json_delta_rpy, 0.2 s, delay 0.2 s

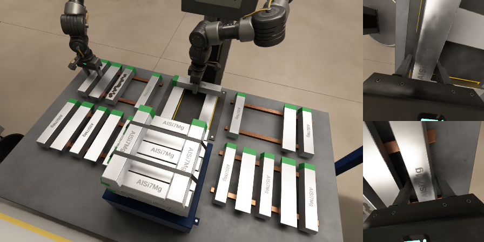R 506 -527 28, -1 0 -100, 0 -100 0, 62. L 430 -3 46, 0 0 -100, 100 -1 0, 54. Base. Camera 1132 115 788, -54 -15 -83, -29 96 2

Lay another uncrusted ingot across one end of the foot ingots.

{"right": {"position": {"x": 0.1, "y": 0.1, "z": -1.0}}, "left": {"position": {"x": 0.0, "y": 0.3, "z": -0.2}, "rotation": {"roll": 0.1, "pitch": 0.1, "yaw": 0.5}, "grip": 0.40}}
